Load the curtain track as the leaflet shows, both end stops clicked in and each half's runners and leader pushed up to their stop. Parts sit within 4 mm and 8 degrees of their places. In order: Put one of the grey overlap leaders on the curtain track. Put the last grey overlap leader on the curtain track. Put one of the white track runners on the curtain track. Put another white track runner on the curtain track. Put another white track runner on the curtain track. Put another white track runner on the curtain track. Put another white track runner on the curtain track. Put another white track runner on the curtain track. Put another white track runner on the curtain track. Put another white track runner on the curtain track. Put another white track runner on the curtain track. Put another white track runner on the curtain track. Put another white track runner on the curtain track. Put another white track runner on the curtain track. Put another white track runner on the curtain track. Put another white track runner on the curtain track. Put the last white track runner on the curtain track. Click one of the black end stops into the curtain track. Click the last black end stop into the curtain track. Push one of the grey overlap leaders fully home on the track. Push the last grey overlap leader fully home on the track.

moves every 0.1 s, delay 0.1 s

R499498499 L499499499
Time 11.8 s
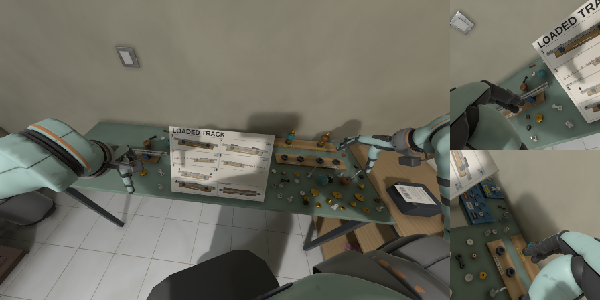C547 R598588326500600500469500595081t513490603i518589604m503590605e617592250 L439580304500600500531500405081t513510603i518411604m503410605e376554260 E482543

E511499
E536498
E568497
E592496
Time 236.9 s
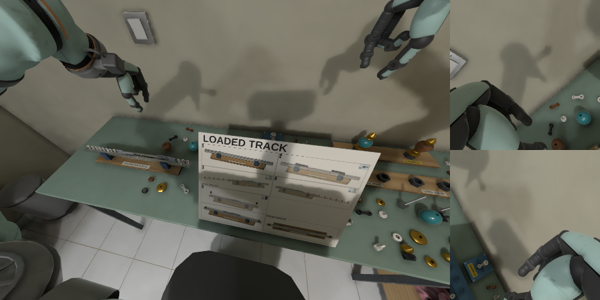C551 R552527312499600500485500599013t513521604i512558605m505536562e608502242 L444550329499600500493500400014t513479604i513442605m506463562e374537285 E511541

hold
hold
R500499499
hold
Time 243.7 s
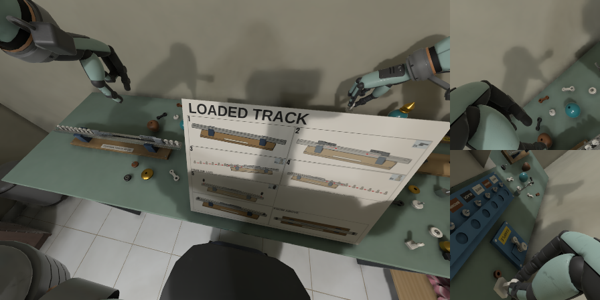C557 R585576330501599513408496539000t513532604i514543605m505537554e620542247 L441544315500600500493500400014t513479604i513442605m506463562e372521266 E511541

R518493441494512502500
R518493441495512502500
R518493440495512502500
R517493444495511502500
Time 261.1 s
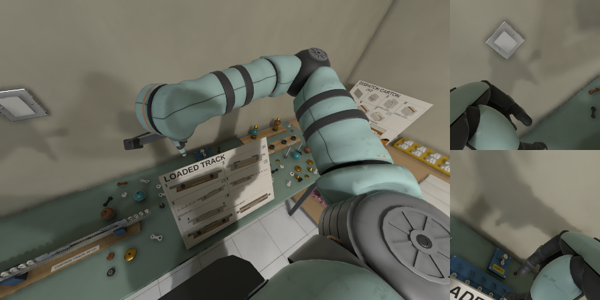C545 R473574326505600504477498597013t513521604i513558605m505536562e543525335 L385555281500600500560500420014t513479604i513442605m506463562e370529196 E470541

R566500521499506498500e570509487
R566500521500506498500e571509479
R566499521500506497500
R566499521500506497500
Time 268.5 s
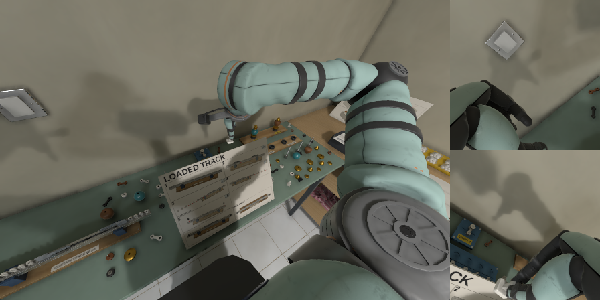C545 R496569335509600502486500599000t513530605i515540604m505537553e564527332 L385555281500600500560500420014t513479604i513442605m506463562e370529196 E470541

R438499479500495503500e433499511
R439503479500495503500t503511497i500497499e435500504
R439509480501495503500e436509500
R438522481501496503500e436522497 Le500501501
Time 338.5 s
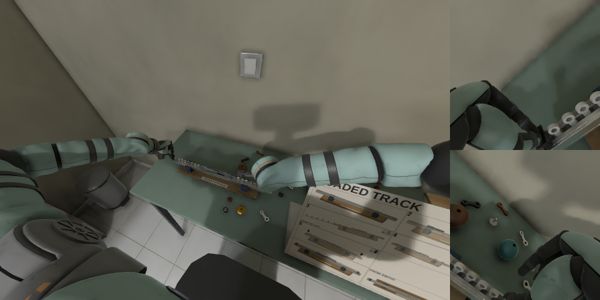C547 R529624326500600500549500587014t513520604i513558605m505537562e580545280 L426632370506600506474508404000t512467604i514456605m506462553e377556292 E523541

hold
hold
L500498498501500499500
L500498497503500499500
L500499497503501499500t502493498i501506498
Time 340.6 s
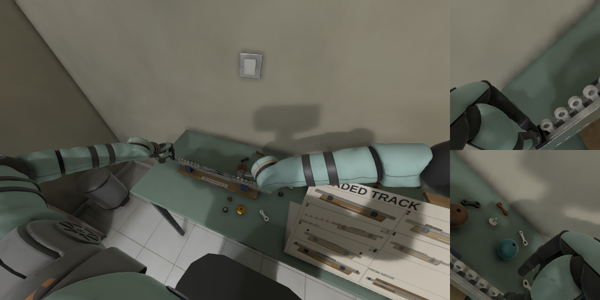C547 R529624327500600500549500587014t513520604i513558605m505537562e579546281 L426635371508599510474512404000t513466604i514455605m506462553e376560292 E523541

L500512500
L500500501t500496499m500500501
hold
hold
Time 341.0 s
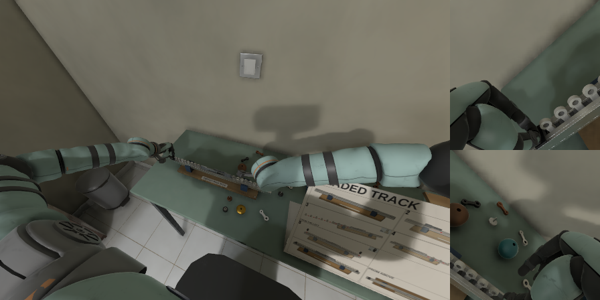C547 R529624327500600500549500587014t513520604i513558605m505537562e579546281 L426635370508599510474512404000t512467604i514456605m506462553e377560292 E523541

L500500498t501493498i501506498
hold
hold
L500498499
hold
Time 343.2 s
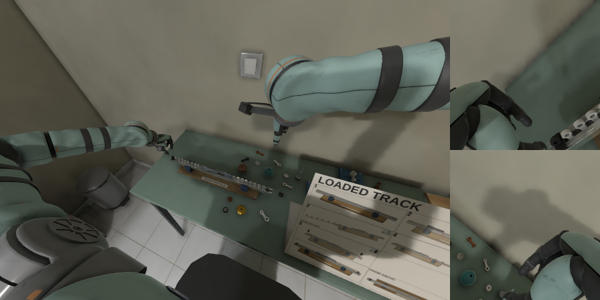C547 R529569326500600500549500587014t513520604i513558605m505537562e582511269 L426624370500600500474500403013t512479604i513443605m505463560e378550294 E523541

Lm500500501
Lm500500501
hold
B500495500
Lm500501501 B500487500
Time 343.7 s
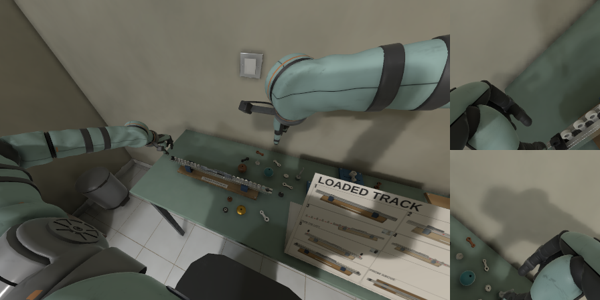C547 R529569326500600500549500587014t513520604i513558605m505537562e582510268 L426624370500600500474500403013t512479604i513442605m505463561e378550294 E523541

R503498498500500500500 B500477500
R506498497 B500468500
B500460500
B500453500
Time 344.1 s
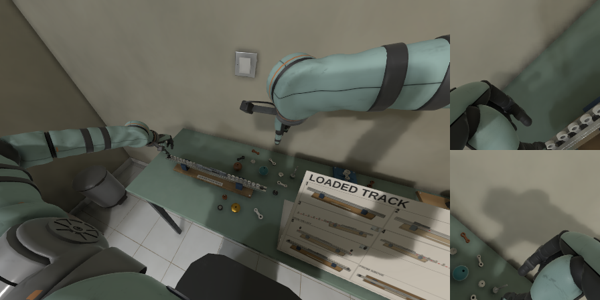C547 R531569326500600500549500587014t513520604i513558605m505537562e586510266 L427624369500600500474500403013t512479604i513442605m505464562e382550292 E523541

B500446500
B500441501
B500437501
B500433500
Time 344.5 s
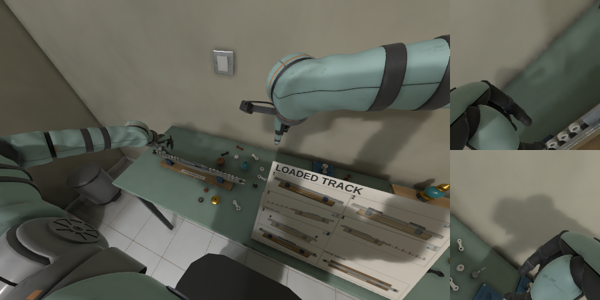C547 R530569326500600500549500587014t513520604i513558605m505537562e583510268 L426624370500600500474500403013t512479604i513442605m505464562e378550293 E523541

B500432500
B500432500
B501433500
B501435500
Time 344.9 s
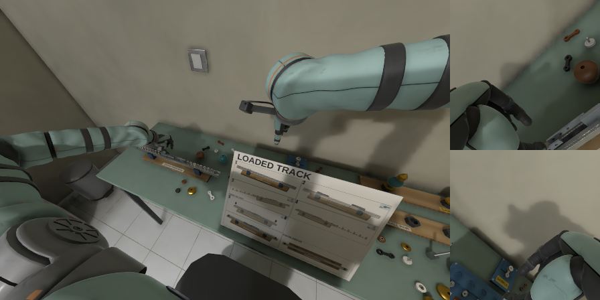C547 R529569327500600500549500587014t513520604i513558605m505537562e585510267 L426624370500600500474500403013t512479604i513442605m505464562e381550292 E523541

B500439500
B500444500
B500451501
B500457501
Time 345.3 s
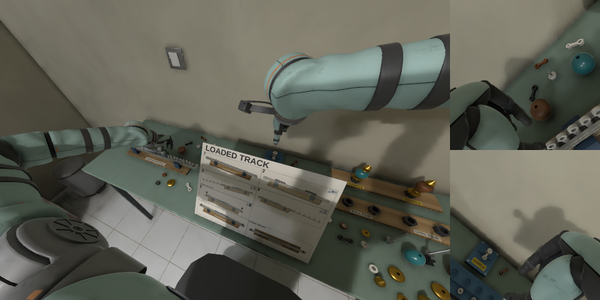C547 R529569327500600500549500587014t513520604i513558605m505537562e581510269 L425624370500600500474500403013t512479604i513442605m505464562e377550294 E523541

B500465500
B500474500
B500483500
B500492500
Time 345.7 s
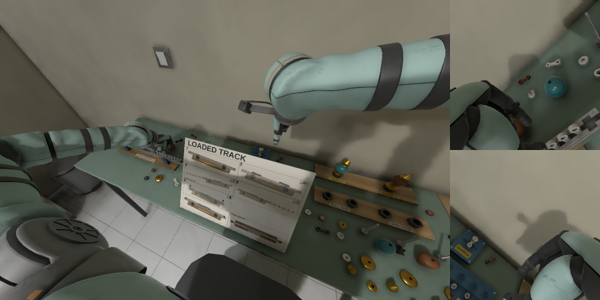C547 R529569327500600500549500587014t513520604i513558605m505537562e581510269 L425624370500600500474500403013t512479604i513442605m505464562e377550294 E523541

hold
hold
hold
hold
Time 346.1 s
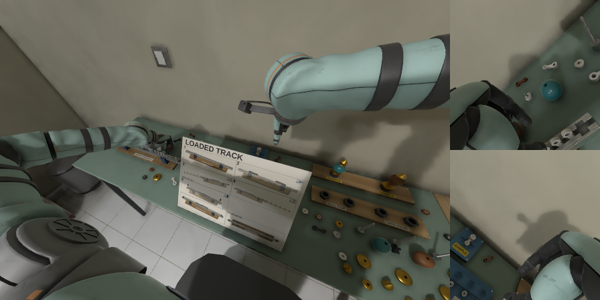C547 R529569327500600500549500587014t513520604i513558605m505537562e582510269 L426624370500600500474500403013t512479604i513442605m505464562e378550294 E523541

hold
hold
hold
hold
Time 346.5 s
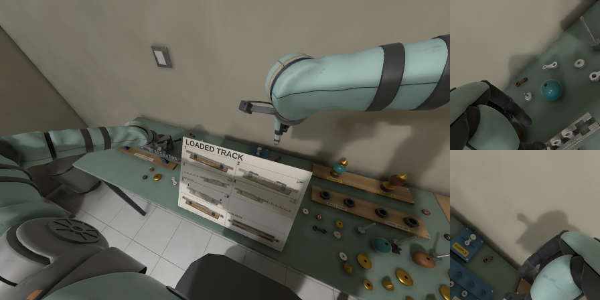C547 R529569326500600500549500587014t513520604i513558605m505537562e582510269 L426624370500600500474500403013t512479604i513442605m505464562e378550294 E523541

hold
E488491
E466474
E448459
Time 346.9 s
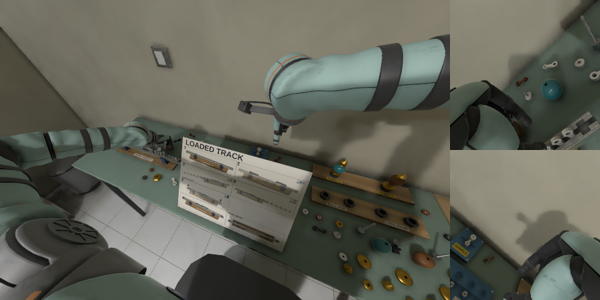C546 R527569327500600500547500588014t513520604i513558605m505537562e581511270 L422625368500600500476500403013t512479604i513442605m505464562e376550290 E521540

E447458
hold
hold
hold
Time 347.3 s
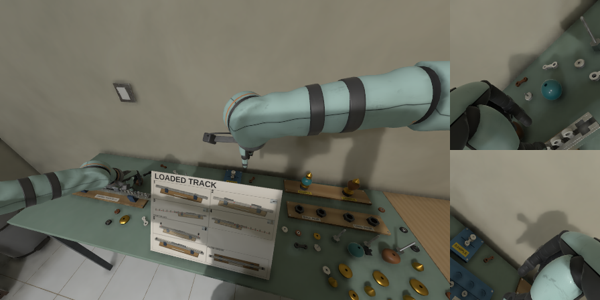C538 R508572330500600500530500596014t513520604i513558605m505537562e572514284 L397628350500600500495500400013t512479604i513442605m505464562e367553266 E511531

hold
hold
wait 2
R507495497
R515492496
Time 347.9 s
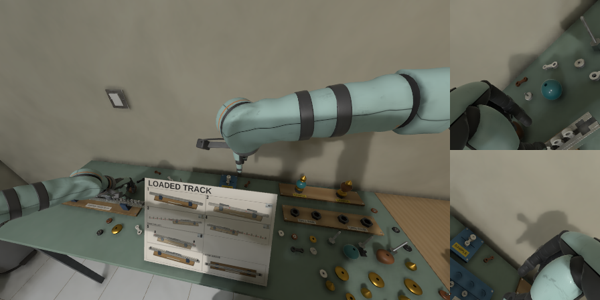C537 R506572330500600500528500596014t513520604i513558605m505537562e570514285 L395628348500600500497500400013t512479604i513442605m505464562e366554263 E510531

R527498494
R539507491
R550514489500499500500
R555519488
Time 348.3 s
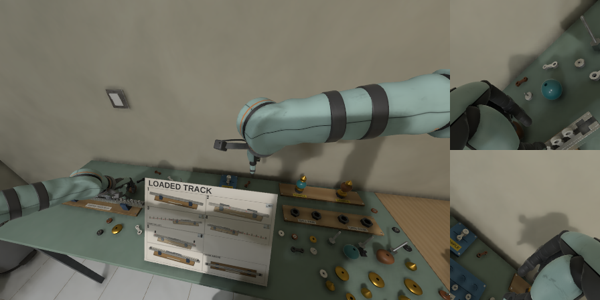C537 R520574327500600500527500596014t513520604i513558605m505537562e587516280 L395628348500600500497500400013t512479604i513442605m505464562e366553263 E510531

R557522488
R556523488
R556524487
R556526487500499499500
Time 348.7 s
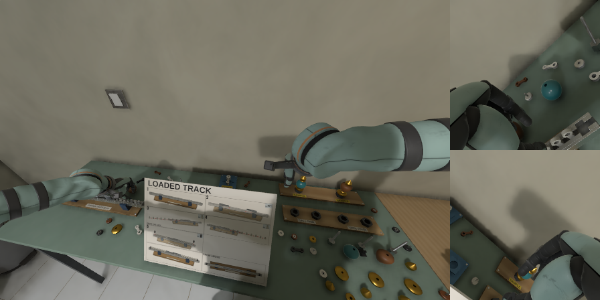C537 R541582323499600501527500596014t513520604i513558605m505537562e603522271 L395628348500600500497500400013t512479604i513442605m505464562e366553263 E510531

R556527488
R557528488
R557529488499500500500 L501498499
R556529488
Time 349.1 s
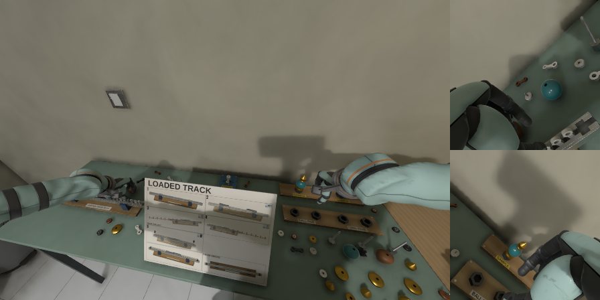C537 R569597317500600500526500597014t513520604i513558605m505537562e622534249 L395628348500600500497500400013t512479604i513442605m505464562e366554263 E510531

R556529488500499500500
R556530488
R556531488
R555532488
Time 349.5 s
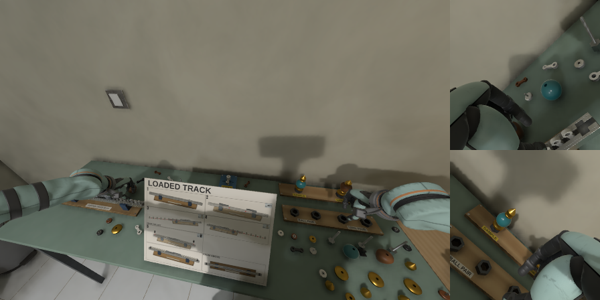C537 R590609313500600500524500597014t513520604i513558605m505537562e627537235 L395628348500600500497500400013t512479604i513442605m505464562e366554263 E510531

R550529489
R543525491501499500500
R530520493
R517513495
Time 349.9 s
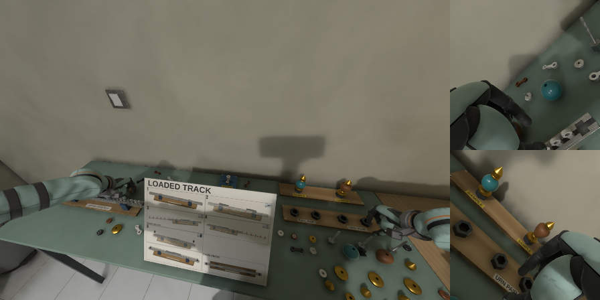C537 R614623309499600500523500597014t513520604i513558605m505537562e628539226 L395628348500600500497500400013t512479604i513442605m505464562e365554263 E510531

R507506497
R502501499
hold
hold
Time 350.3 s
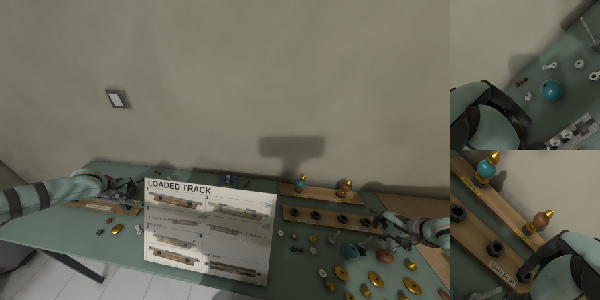C537 R617626308500600500524500597014t513520604i513558605m505537562e629540226 L395628348500600500497500400013t512479604i513442605m505464562e366554263 E510531

hold
hold
hold
R499499499
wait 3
R499507499t500504500i500495500
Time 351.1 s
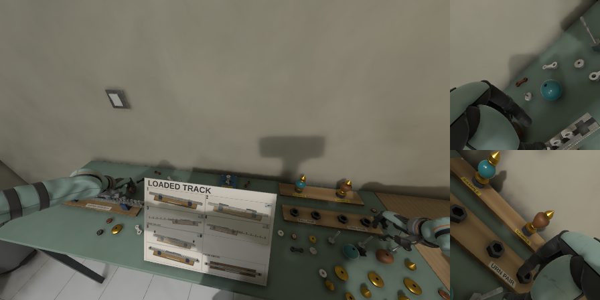C537 R617626308500600500524500597014t513520604i513558605m505537562e629540226 L395628348500600500497500400013t512479604i513442605m505464562e365554263 E510531

R499515499
R500519500499501499500
R501519499i500497499e500510512
R500514499500500500500t500505499i501494498m500500498e500507508
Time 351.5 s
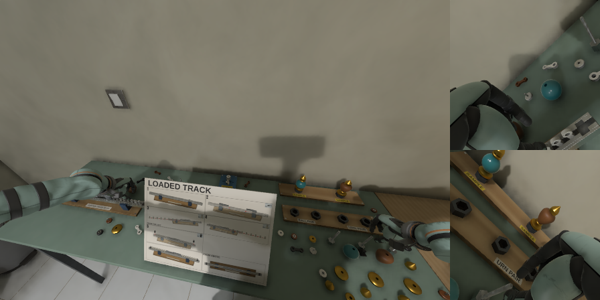C537 R617632308500600500524500597009t513524604i513554605m505537563e629543229 L395628348500600500497500400013t512479604i513442605m505464562e366554263 E510531

R500508499t500499500i500499500m501500500e500505505
R500504498t500502500i500497500m500500499e500504503
Rt500505499i500495499m500500497e500502501
Rt500500501i500502501m500500501
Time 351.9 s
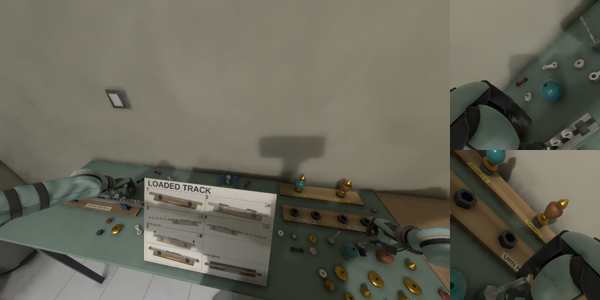C537 R617637308500600499524500597006t513525604i513551605m505537562e629545231 L395628348500600500497500400013t512479604i513442605m505464562e365554263 E510531

hold
Rt499500501
R500498500t500505500i500501500
Rt500506500
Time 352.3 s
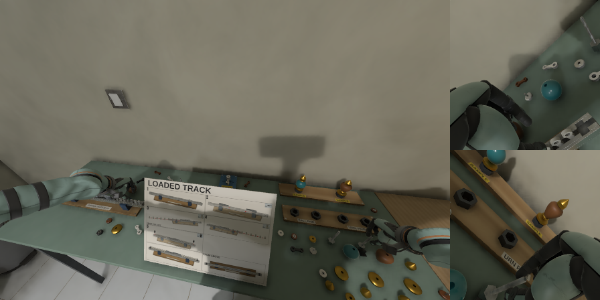C537 R617637308500600500524500597005t513527605i513552606m505537563e629545231 L395628348500600500497500400013t512479604i513442605m505464562e365554263 E510531

R500499500t500506500
Rt500505500
Rt500501499i500499499
Rt500505498i500495499m500500499
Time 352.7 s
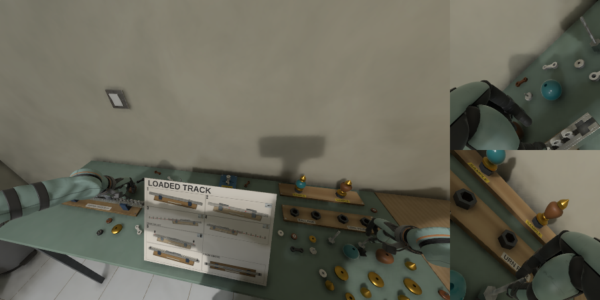C537 R617637308500600500524500597000t513532605i513552605m505537563e629546231 L395628348500600500497500400013t512479604i513442605m505464562e366554263 E510531

Rt501508497i501492498m500500497
hold
Rt501508497m500500497
R500498500m500500497
hold
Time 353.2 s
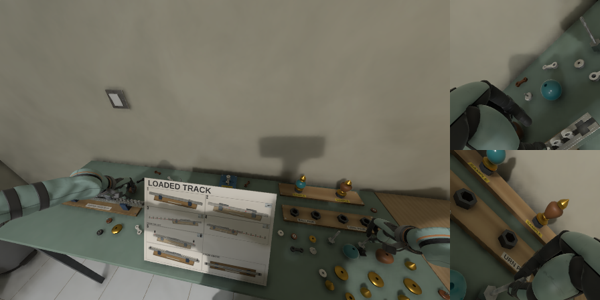C537 R617637308500600500524500597000t513533604i514547604m505537560e629546232 L395628348500600500497500400013t512479604i513442605m505464562e365554263 E510531

Rm500500497
hold
Rm500500497
hold
Rm500500498
Rt500505498i500498499
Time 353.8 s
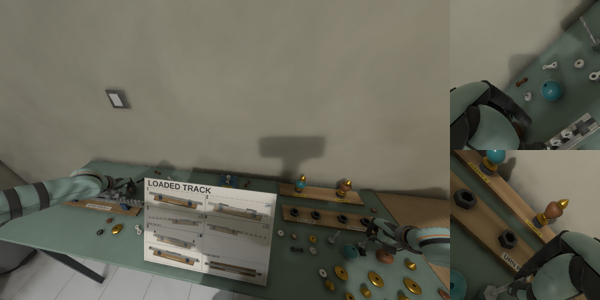C537 R617637308500600499524500597000t513532604i514547604m506537554e629546232 L395628348500600500497500400013t512479604i513442605m505464562e365554263 E510531

Rt500501500i500499500m500500501
Rt500499500i500501500
Rt500499500i500502500
Rt500499500i500503500
Rt500498500
Ri500501500
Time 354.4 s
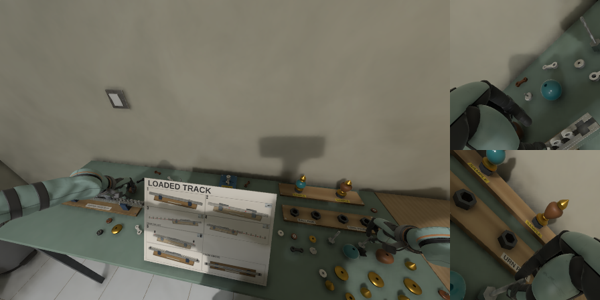C537 R617637308500600500524500597001t513530605i514549604m506537555e629546231 L395628348500600500497500400013t512479604i513442605m505464562e365554263 E510531

Ri500499500
R499499499t500497500i499501501m500500502
R496499499501498498500i499502501
R493499500502496496500
R490499499503494493500i500502500m500500502
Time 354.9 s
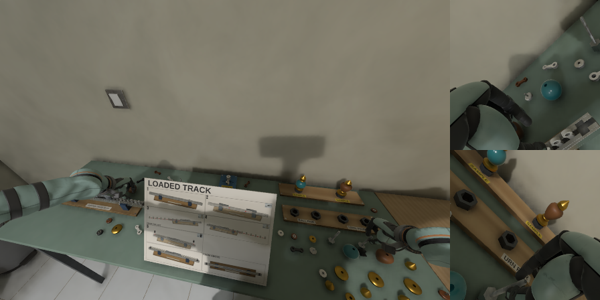C537 R616637308502600501522499598005t513527605i513551605m506537557e629546232 L395628348500600500497500400013t512479604i513442605m505464562e365554263 E510531

R488500497503491490500t500499500
R488502492504488487500m500500502
R491505487504488486500m500500502
R496508484503489488500
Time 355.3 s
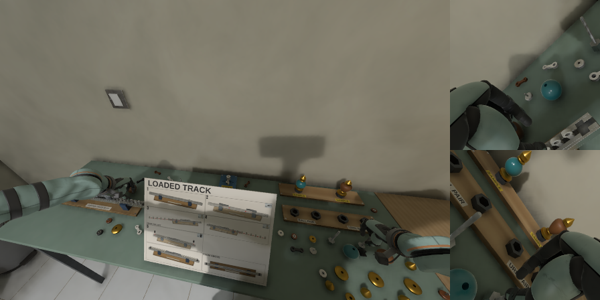C537 R611638306518598507507491599006t513526604i513553605m506537559e629549230 L395628348500600500497500400013t512479604i513442605m505464562e366554263 E510531

R499510485502491490500m500500502
R502509488502494494500
R502505493501497497500m500500502
hold
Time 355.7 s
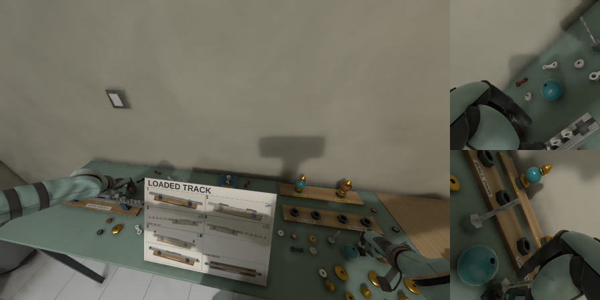C537 R611642302529595513494488599007t513526604i513553605m506537561e630551229 L395628348500600500497500400013t512479604i513442605m505464562e365554263 E510531

R500500498
hold
hold
R502502500
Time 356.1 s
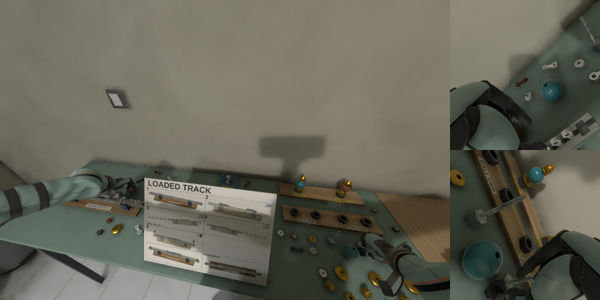C537 R612643301530595513493488599007t513526604i513553605m506537562e630551229 L395628348500600500497500400013t512479604i513442605m505464562e366554263 E510531

R503507501
R504509501
R504510500499501500500
R503509500e499506507
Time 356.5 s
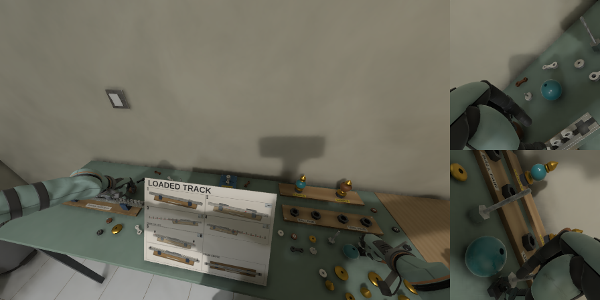C537 R613645302530595513494488599007t513526604i513553605m506537562e630553230 L395628348500600500497500400013t512479604i513442605m505464562e366554263 E510531

R502507500500500500500e499505506
R501504501e499504505
R501502499
R501500499
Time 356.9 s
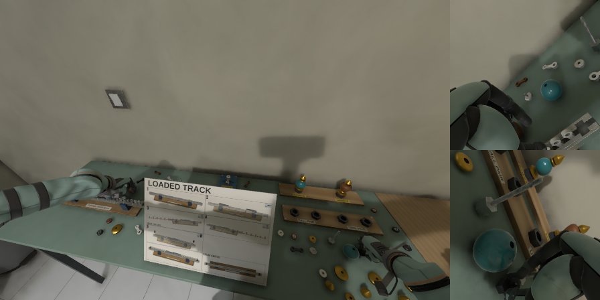C537 R614650302530595512494489599007t513526604i513553605m506537562e629555232 L395628348500600500497500400013t512479604i513442605m505464562e366554263 E510531

Rm499500501
hold
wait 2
Rt500503500i500498500
Rt500505500i500496500
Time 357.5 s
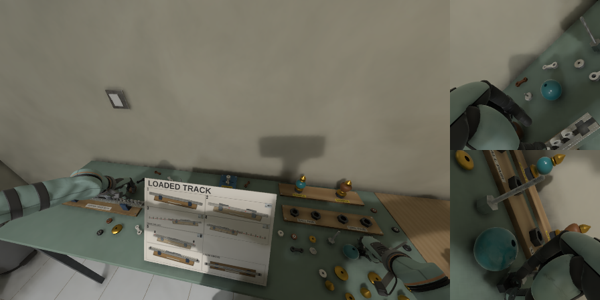C537 R614650302530595512494489599006t513526604i513553605m505537563e629555232 L395628348500600500497500400013t512479604i513442605m505464562e366554263 E510531

Rt500505500i500496500
Rt500505500i500495500
Rt500505500i500495500
Rt500505500i501495500
